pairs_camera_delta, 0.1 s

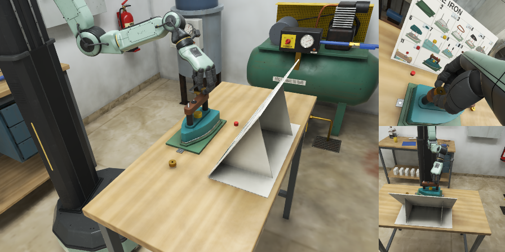R 55 -145 1059, 7 84 54, 64 37 -67, 14, tips 20 40 148, 31 73 149, 8 73 149, -14 52 67. Base. Camera 1433, -7 -84 -54

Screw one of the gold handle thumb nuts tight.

position x=+1 y=+0 z=-1 rotation rx=+1.2 ry=+14.7 rz=+9.4 grip=-14 thumb thumb_x=+2 thumb_y=+24 thumb_z=-8 index index_x=-2 index_y=-11 index_z=-3 middle middle_x=+0 middle_y=-11 middle_z=-4 ring ring_x=+0 ring_y=+0 ring_z=+0 | base forward=+0 left=+0 turn_left=+0.0
